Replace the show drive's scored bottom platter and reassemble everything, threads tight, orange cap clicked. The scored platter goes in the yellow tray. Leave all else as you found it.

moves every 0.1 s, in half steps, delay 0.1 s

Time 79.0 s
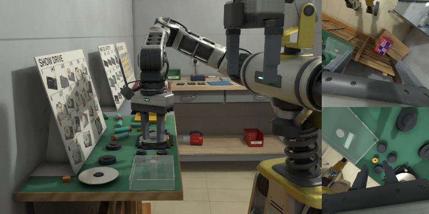C512 R492568462500600500423500563036e503495531 L536517388500600500526500404110e591485348

R502500564501606498500e529478549
R501498563501606498500e529484549
R500498564500606500500e526502556
R501500566503606500500e522522564
R501502563503604500500e520528560
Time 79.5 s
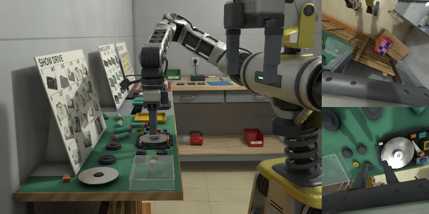C512 R492568479500600499513501599036e510492546 L536517388500600500526500404110e591485348

R502502558500600500500e522532558
R501508546500600500500e518528546
R500520530501602498500e511516523
R501522516503580500500e504504505
R499510504502538501500e500498500
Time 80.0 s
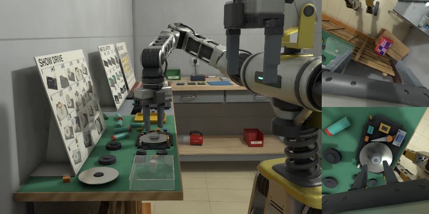C512 R492571493500600500590500544036e515499560 L536517388500600500526500404110e591485348

R500502500
hold
hold
R500512500500534500500
R500524500500562500500
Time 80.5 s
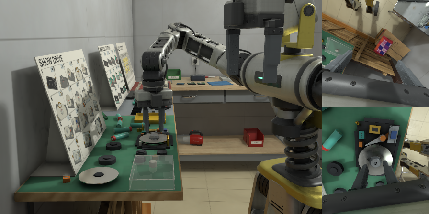C512 R492572494500600500596500528036e515499560 L536517388500600500526500404110e591485348

R500524500500544500500
R500516500500516500500
hold
R500502500500500500477
R500500500
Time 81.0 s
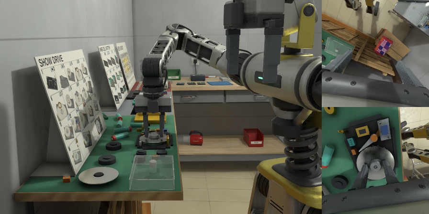C512 R492577494500600500600500498036e514500559 L536517388500600500526500404110e591485348

hold
hold
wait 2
R500500500498450499500e498518509
R500500500498400499500
R500500500500384500500
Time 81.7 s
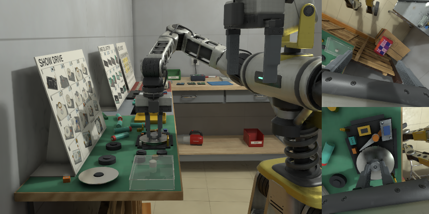C512 R492577494500600500599500513024e514501560 L536517388500600500526500404110e591485348

R500500500500384500500
R500500500500384500500
R500500500500382500500
R500500500500382500500e499504502
R500500500500384500500
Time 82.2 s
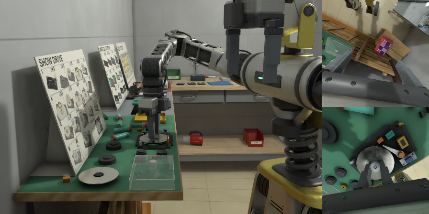C512 R492577494500600500532500595022e513506561 L536517388500600500526500404110e591485348

R500500500500384500500
R500500500498384499500e500506503
R500500500498384499500
R500500500500382500500
R500500500500382500500e499508504
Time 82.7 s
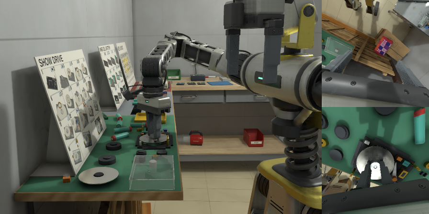C512 R492577494500600500430500571022e512507562 L536517388500600500526500404110e591485348

R500500500498384499500
R500500500498384499500e500504503
R500500500498384499500
R500500500500384500500
R500500500500382500500e501506506
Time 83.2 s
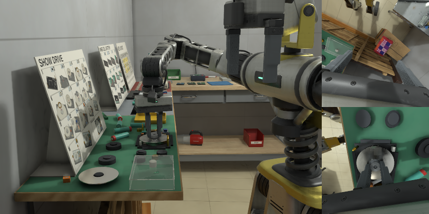C512 R492577494500600500405500468022e512509562 L536517388500600500526500404110e591485348

R500500500498382499500
R500500500500384500500
R500500500500384500500e498504499
R500500500500384500500
R500500500500384500500e500502500
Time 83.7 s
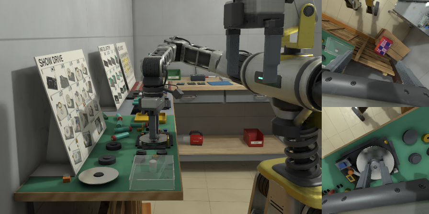C512 R492577494500600500487500401022e512512563 L536517388500600500526500404110e591485348

R500500500500382500500
R500500500500382500500
R500500500500392500500e498502499
R500500500500434500500
R500500500501476498500
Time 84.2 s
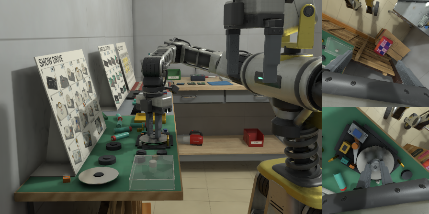C512 R492577494500600500582500443022e512513563 L536517388500600500526500403110e591485348

hold
R500500500500500500500
R500500500500508500512
R500500500500550500500
R498500499500594500500
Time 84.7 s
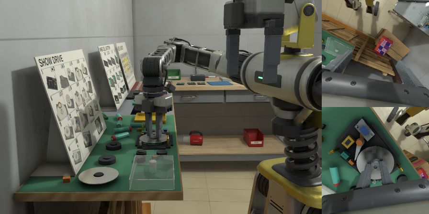C512 R492576494500600500586500450030e512513563 L536517388500600500526500404110e591485348

R498500499500612500500e501492498
R500500500500614500500
R500500500500616500500
R500500500500616500500e501492498
R500500500500616500500
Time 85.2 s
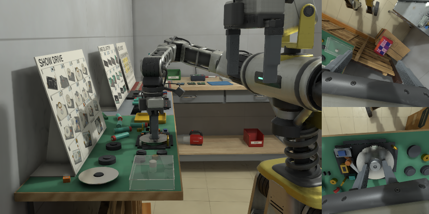C512 R492577494500600500504500400034e512512563 L536517388500600500526500404110e591485348

R500500500500616500500
R500500500500614500500e501490498
R500500500500614500500
R500500500500616500500
R500502500501616498500
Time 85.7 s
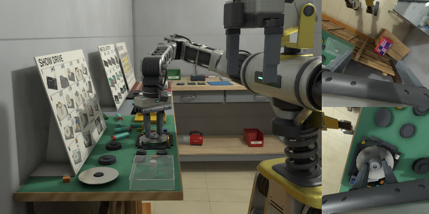C512 R492576494500600500418500442034e512509562 L536517388500600500526500403110e591485348

R500500500500616500500e501490496
R500500500500616500500
R500500500500614500500
R500500500500614500500e501490496
R500500500502616501500
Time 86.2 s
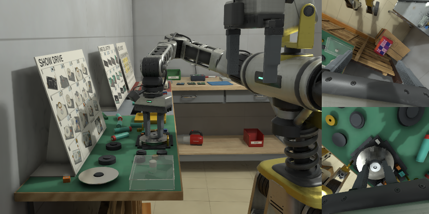C512 R492577494500600500417500556034e512508562 L536517388500600500526500404110e591485348

R500498500502616501500
R500500500500616500500
R500500500500616500500e502488497
R500500500500616500500
R500500500500614500500
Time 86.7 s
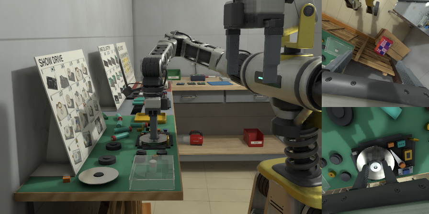C512 R492577494500600500514500599034e513506561 L536517388500600500526500404110e591485348

R500500500500614500500e501488496
R500500500500616500500
R500500500500616500500
R500500500501600498480
R500500500500518500500e501494496
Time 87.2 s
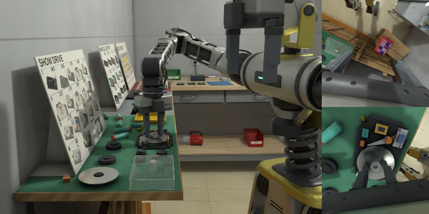C512 R492577494500600500595500532034e513503561 L536517388500600500526500404110e591485348

R500500500500430500500
R500500500500390500500
R500500500500382500500
R500500500500382500500e499506502
R500500500498384499500
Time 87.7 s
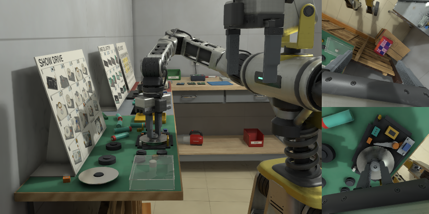C512 R492577494500600500566500575022e513505561 L536517388500600500526500404110e591485348

R498500499498384499500
R498500499500382500500e497506500
R500500500499382502500
R500500500499384502500
R498500499498384499500e500506503
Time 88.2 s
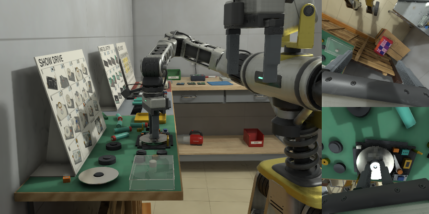C512 R492577494500600500462500592022e512507562 L536517388500600500526500403110e591485348

R498500499498384499500
R500500500500384500500
R500500500500384500500e499506502
R500500500500382500500
R500500500498382499500
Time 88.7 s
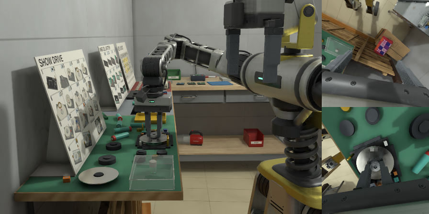C512 R492576494500600500400500507022e512509562 L536517388500600500526500404110e591485348

R500500500498384499500e500504503
R500500500500384500500
R498500499500384500500
R500500500500384500500e498506499
R500500500500382500500
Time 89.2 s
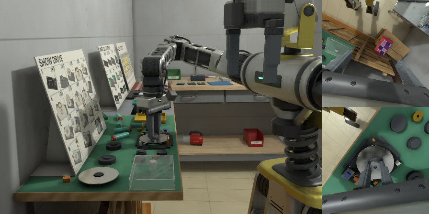C512 R492576494500600500450500413022e512511563 L536517388500600500526500404110e591485348

R500500500500382500500
R500500500500384500500e500502500
R500500500500384500500
R500500500500384500500
R500500500500392500500e498504499
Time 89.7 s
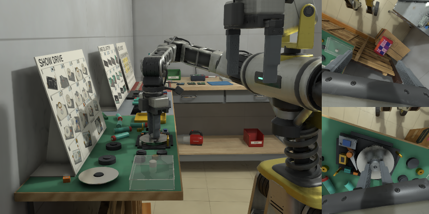C512 R492576494500600500546500411022e512512563 L536517388500600500526500404110e591485348

R500500500500432500500
R500500500500476500500
hold
hold
R500500500500550500512
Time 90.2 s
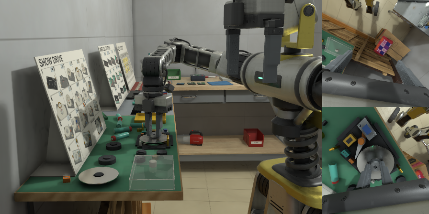C512 R492576494500600500590500456022e512513563 L536517388500600500526500404110e591485348

R500500500501600498500
R500500500501614498500e500492497
R498500499500616500500
R500500500502618501500
R500500500500616500500e501492498
